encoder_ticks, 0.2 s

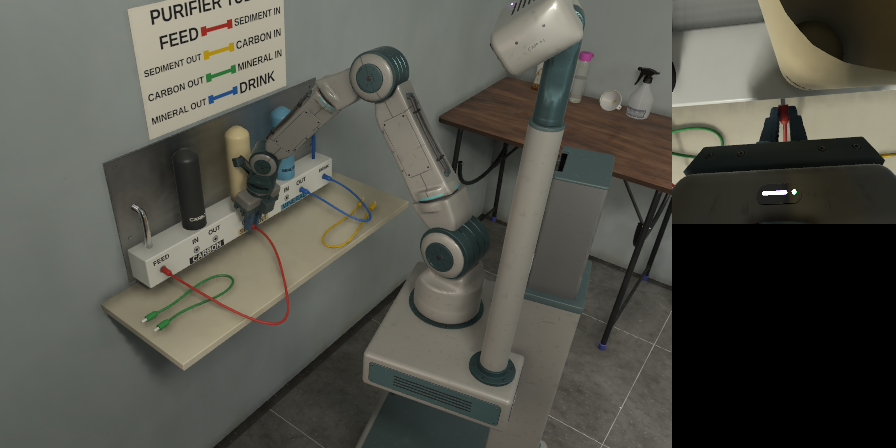R joints 17 28 15 111 -24 26 31, 593 -50 67, 30 -7 -95, -24 -97 0, 13. Torso joints 428. Base. Camera -137 1039 928, 34 -76 -55, -91 -42 1
2237,2371,2224,3314,1771,2338,2395,13,428,0,0,2048

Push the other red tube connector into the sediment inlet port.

2237,2378,2225,3301,1771,2343,2393,0,428,0,0,2048
